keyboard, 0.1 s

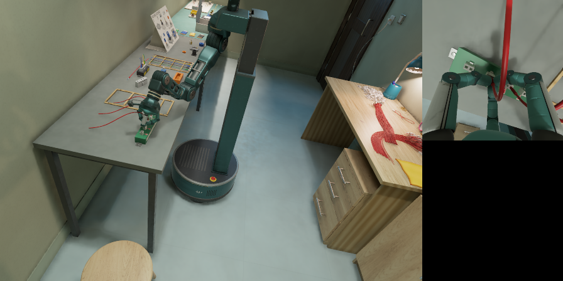R -200 765 1010, -21 98 2, 14 0 99, 4, tips 0 -11 136, 10 6 136, -7 4 136. Base. Camera 1620, 10 62 78, 99 -16 0

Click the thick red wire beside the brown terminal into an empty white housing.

> z6 thumb 0 -3 0 index 2 1 0 middle -4 2 0
